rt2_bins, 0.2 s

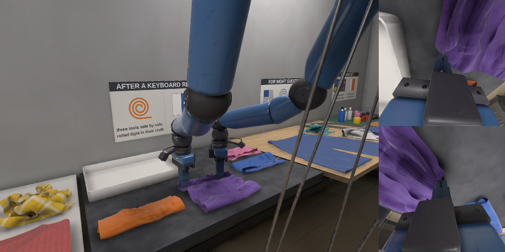R 488 -84 18, 0 0 -100, 85 -52 0, 4. L 506 81 20, 1 0 -100, -100 1 -1, 2. Base. Camera -125 424 388, 84 -50 -20, -52 -85 -4

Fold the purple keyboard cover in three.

0 125 127 139 127 120 134 245 128 127 141 128 120 128 246 128 128 128
